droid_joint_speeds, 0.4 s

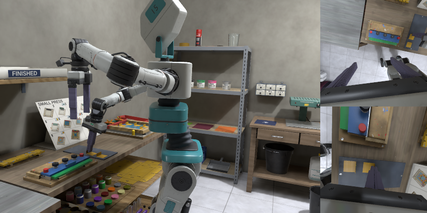R joints 66 14 -88 92 -126 87 9, 467 -14 811, 22 -4 -97, 91 -34 22, 0. L joints 112 70 -90 114 -74 105 -134, 381 330 1079, 0 0 -100, 0 -100 0, 128. Torso joints 383. Base. Camera -7 1340 1275, 7 -99 -15, -100 -7 3

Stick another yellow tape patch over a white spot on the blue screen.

[-0.06, 0.13, -0.11, 0.35, -0.41, -0.09, 0.32, 1.00, 0.00, 0.00, 0.00, -0.01, 0.00, 0.00, -0.01, 0.00, -0.001, 0.000, 0.000, 0.000]
